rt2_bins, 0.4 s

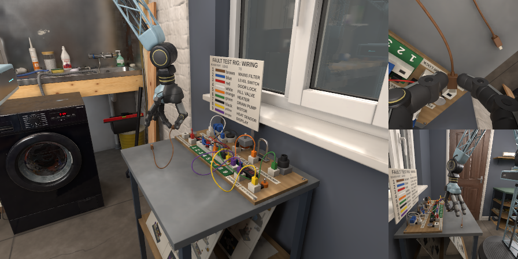R 670 166 116, 9 9 -99, -64 77 1, 11, tips 0 -19 176, 30 106 171, 0 15 178, -30 106 171. Base. Camera 354 -707 447, 40 84 -36, 90 -44 -2

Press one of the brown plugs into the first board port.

0 174 158 102 127 126 150 255 128 128 128 128 128 128 128 128 128 128 128 128 128 128 128
